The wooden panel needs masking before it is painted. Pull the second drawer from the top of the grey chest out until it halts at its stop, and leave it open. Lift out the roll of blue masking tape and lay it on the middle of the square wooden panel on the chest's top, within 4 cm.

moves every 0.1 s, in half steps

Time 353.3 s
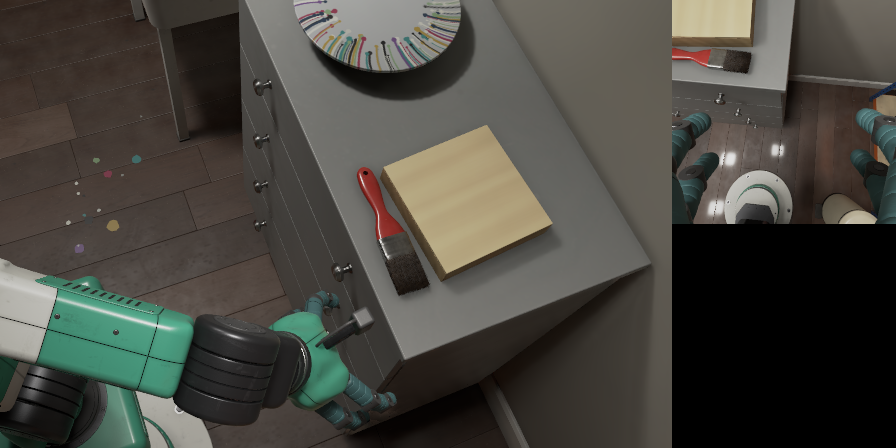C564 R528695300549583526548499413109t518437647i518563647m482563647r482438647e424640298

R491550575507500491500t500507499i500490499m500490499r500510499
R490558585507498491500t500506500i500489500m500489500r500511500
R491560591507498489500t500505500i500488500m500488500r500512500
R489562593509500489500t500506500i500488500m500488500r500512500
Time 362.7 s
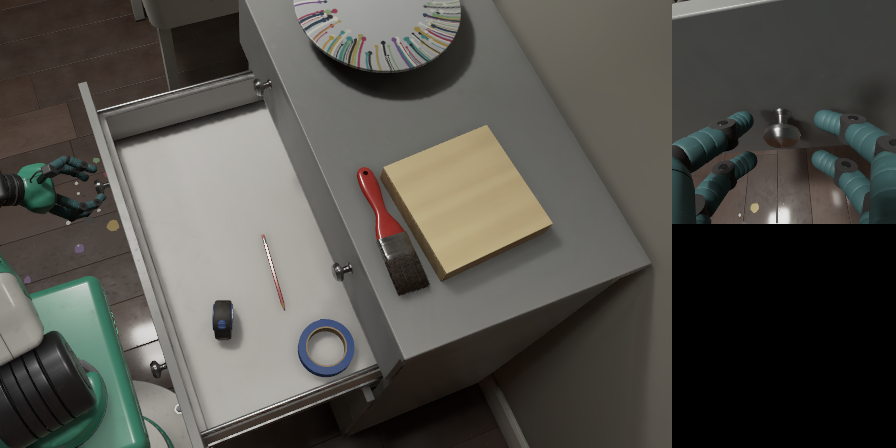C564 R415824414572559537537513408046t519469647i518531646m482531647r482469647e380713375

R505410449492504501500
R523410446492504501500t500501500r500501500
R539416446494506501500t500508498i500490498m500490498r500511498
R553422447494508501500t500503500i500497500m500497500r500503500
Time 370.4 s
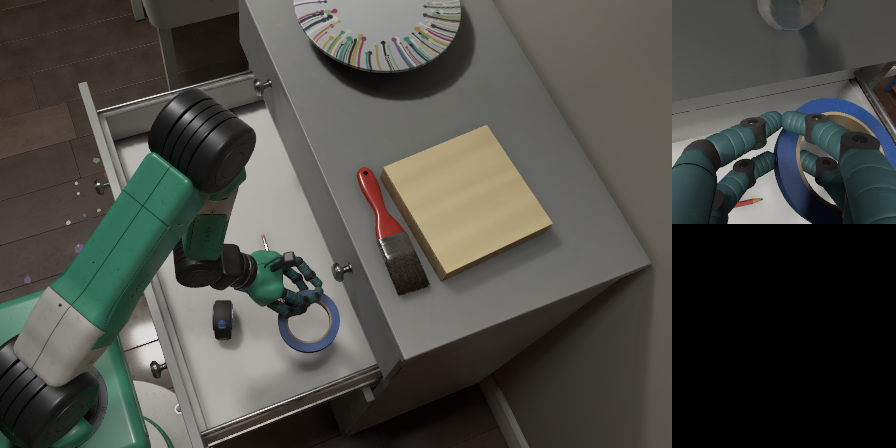C564 R524800356576565503511491401000t519492646i518506646m482516647r482486646e482684361

R463406516496510498500
R465394515496508498500t500502499
R471392515
R481392512500500498500
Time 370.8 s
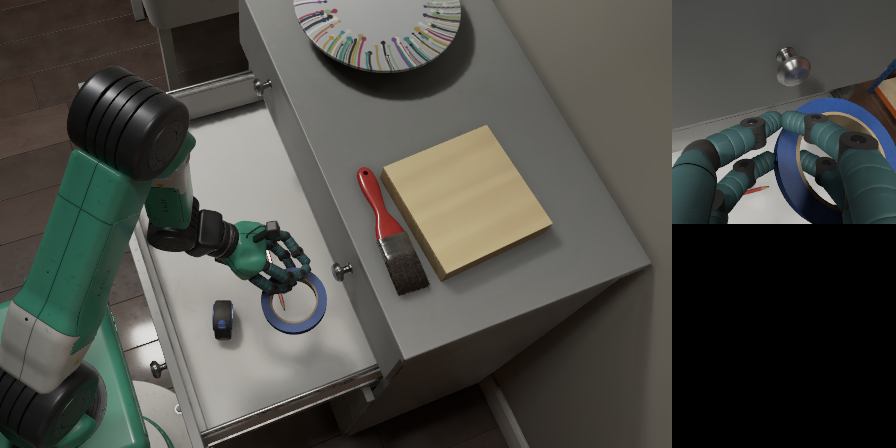C564 R517779359576565497506489401000t519492646i518505646m482516647r482486646e465664352

R491390511504496498500
R501388506506490497500
R508388503506486497500
R518390500508482495500
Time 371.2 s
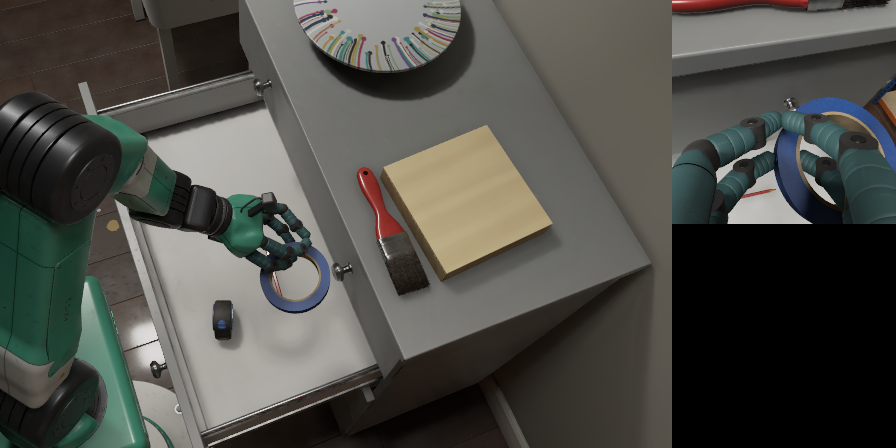C564 R517756360577564504512492401000t519492646i518505646m482516647r482486646e452648330

R526392502510480495500
R539396504512478495500
R551402509512476497500
R568416518510474497500
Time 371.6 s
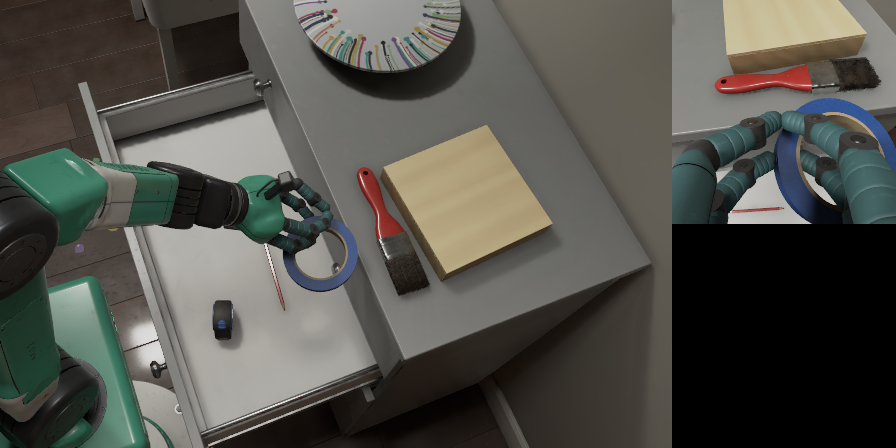C564 R524734362577560522528499404000t519492646i518505646m482516647r482486646e443641309

R583430524508474499500
R595446531506476501500
R598460535506478503500
R598470541504480504500
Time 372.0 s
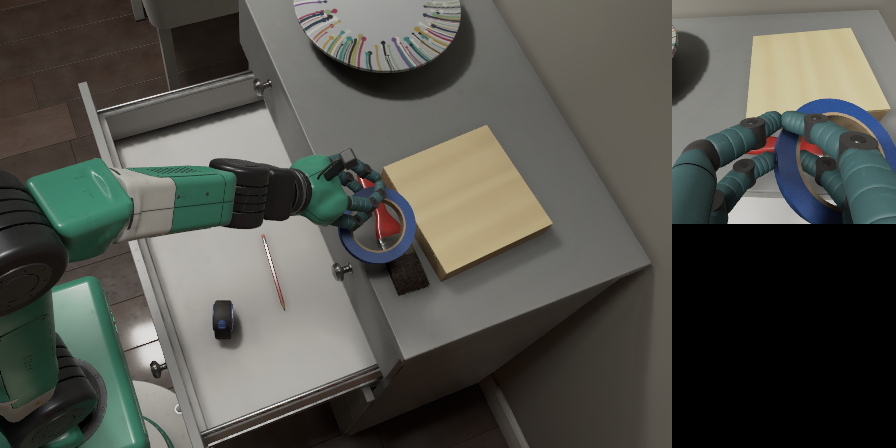C564 R543722368571560538544505410000t519492646i518505646m482516647r482486646e448642308

R596478543500484502500
R576486537498490502500
R553492527
R540494522498498500500
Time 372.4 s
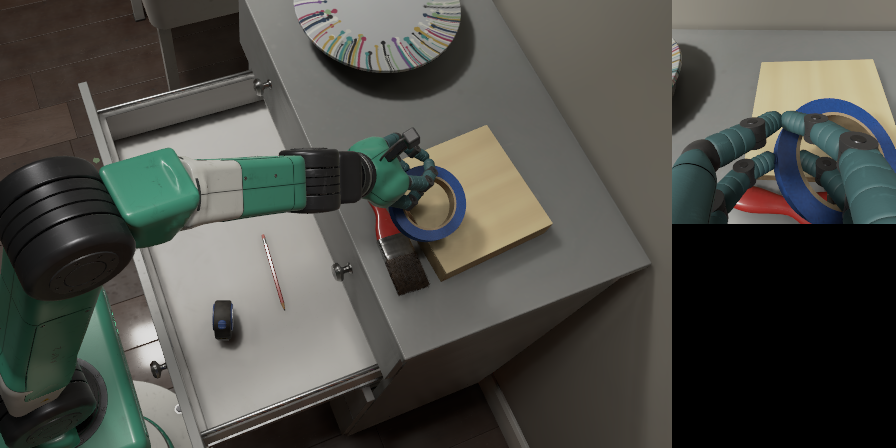C564 R559719376566561544551506414000t519492646i518505646m482516647r482486646e461645313

R540496522496498500500
R547502528494498503500
R560510537492498501500
R566520540492500501500
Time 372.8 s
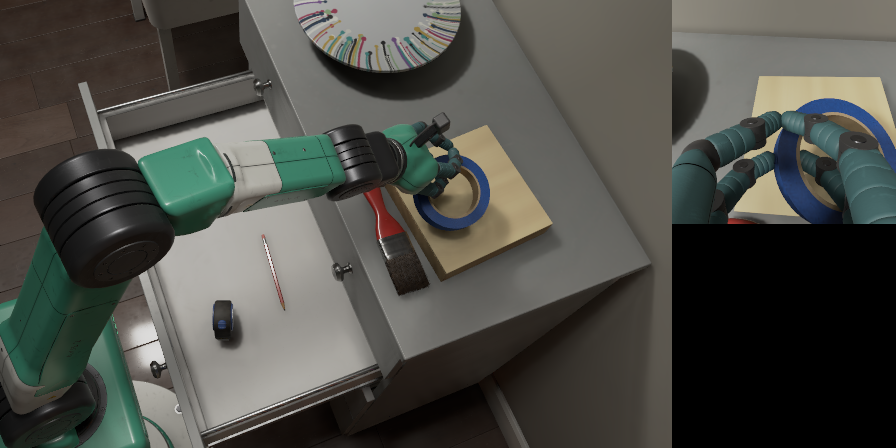C564 R569720381564564543553503415000t519492646i518505646m482516647r482486646e470650319

R553528531492500501500
R532524517494500501500
R511512507
hold
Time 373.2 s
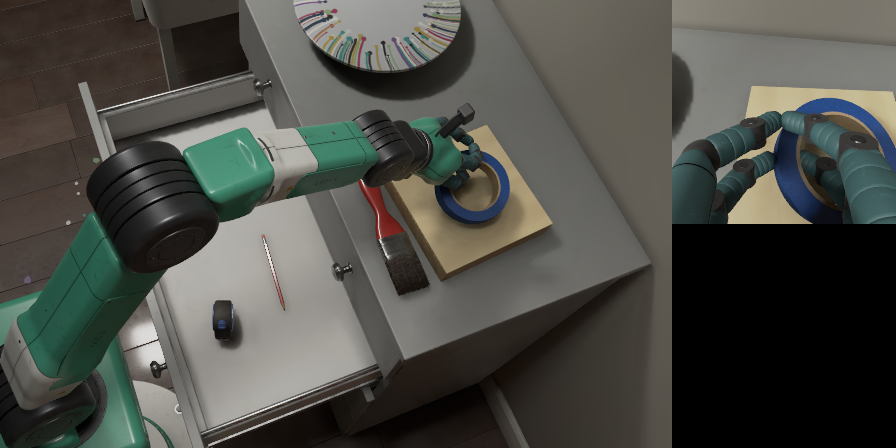C564 R577725386564566540553500415000t519492646i518505646m482516647r482486646e477655324

hold
hold
hold
R504512502
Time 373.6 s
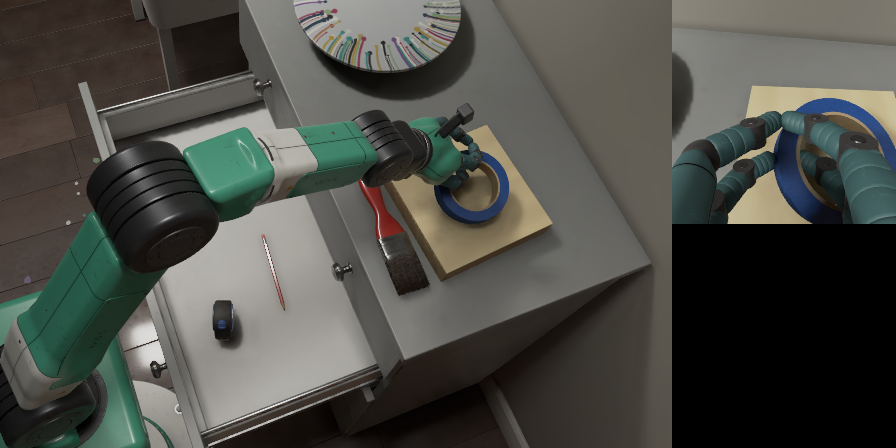C564 R577725386564566540553500415000t519492646i518505646m482516647r482486646e477655324

R509524505
R511532507
R509532507
R507528505
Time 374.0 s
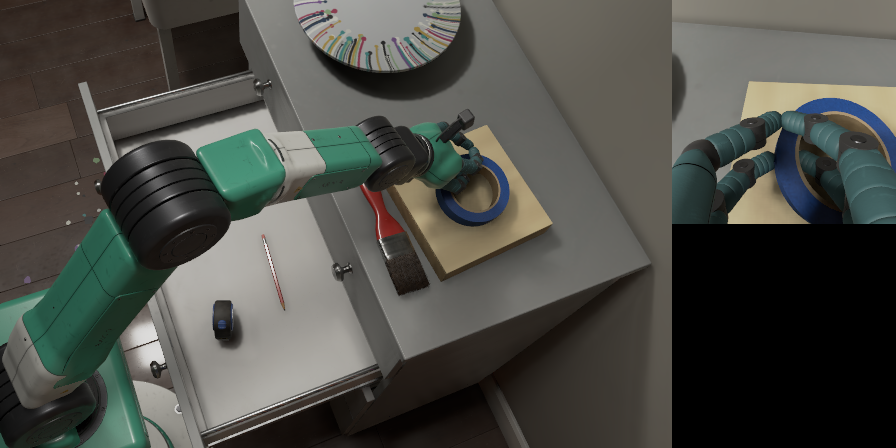C564 R579730387564566540553500415000t519492646i518505646m482515647r482486646e480657326

R507526505
R504516504t500497500i500503499m500499498r500500499
Rt500486501i500516501m500508500r500491500
Rt500479501i500524501m500514500r500485500
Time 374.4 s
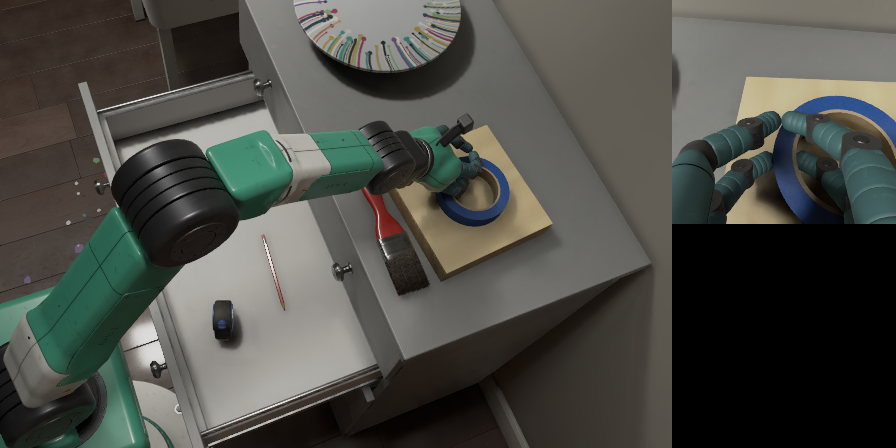C564 R580734388564566540553500415004t519488646i518508646m482516646r482484646e482659327

Rm500515501
Rt500490500i500513500m500510500r500491500
Rm500504500
hold
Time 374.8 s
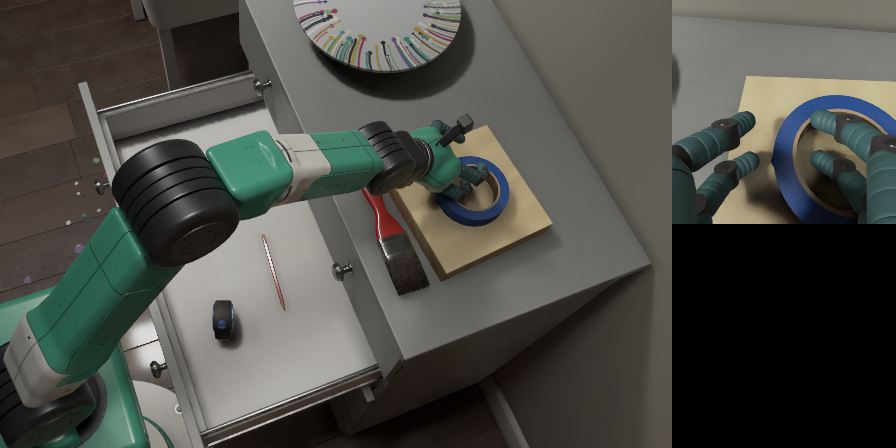C564 R580734388564566540553500415042t519470647i518529647m482530647r482471646e482659327

hold
hold
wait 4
R496478496
R487452491t500494500i500506500m500506500r500494500
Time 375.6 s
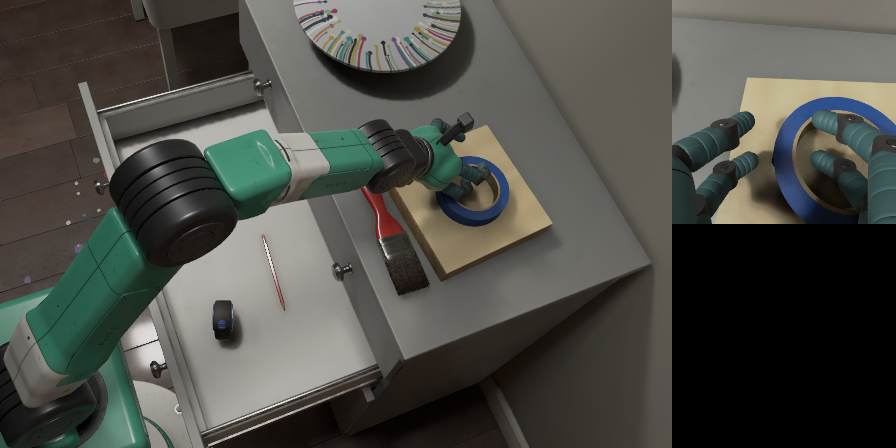C564 R579731388564566540553500415044t519470647i518530647m482530647r482470646e481658327

R474426482t500482500i500518500m500518500r500482500
R462418477
R453416470
R449422469
